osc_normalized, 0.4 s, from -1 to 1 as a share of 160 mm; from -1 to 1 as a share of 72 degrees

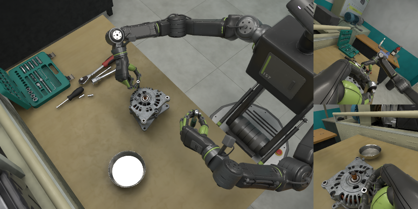R 480 -397 880, -32 59 -74, 88 48 1, 1, tips 18 35 106, 19 57 108, 7 44 65, -10 42 58, -22 42 52. L 491 -68 1102, -72 -60 -35, -64 77 -1, 7, tips 14 -35 124, 24 -57 125, 7 -57 126, -10 -43 56, -22 -42 51. Camera 855 181 1968, -30 -37 -88, -76 65 -1

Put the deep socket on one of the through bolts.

[0.006, -0.008, -0.006, 0.014, 0.006, 0.000, 1.00, 0.000, 0.000, 0.000, 0.000, 0.000, 0.000, 0.000, 0.000, 0.000, 0.000, 0.000, 0.000, 0.000, 0.000, 0.000, 0.000, 0.000, 0.000, 0.000, 0.000, 0.000, 1.00, 0.009, -0.001, -0.001, 0.000, 0.000, 0.000, 0.000, 0.000, 0.000, 0.000, 0.000, 0.000, 0.000, 0.000, 0.000]
